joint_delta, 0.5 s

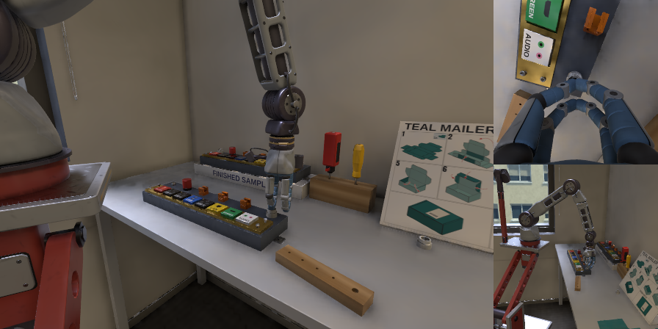R joints 86 48 114 3 18 -47, 264 -494 67, 1 1 -100, 75 -66 1, 0, tips 18 -4 145, 18 5 145, -18 5 146, -18 -4 146. Torso joints 513. Camera -221 -188 324, 88 -39 -25, -41 -91 -1

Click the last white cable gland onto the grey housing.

R546493423474578623539t500477502i500522502m500522501r500476501
